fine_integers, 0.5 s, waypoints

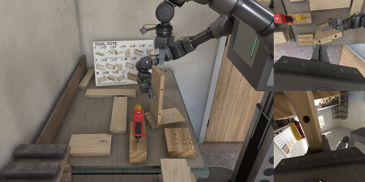R 483 -28 175, -32 95 0, -95 -32 0, 18. L 473 3 376, 0 0 -100, -24 -97 0, 6. Base. Camera 545 883 741, 3 -86 -51, -100 -5 1
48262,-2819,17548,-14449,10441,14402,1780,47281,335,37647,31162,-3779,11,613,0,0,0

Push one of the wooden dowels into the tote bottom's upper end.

48280,-2847,17486,-14412,10495,14467,0,47321,162,35451,31190,-3707,-42,0,57,-1,-6
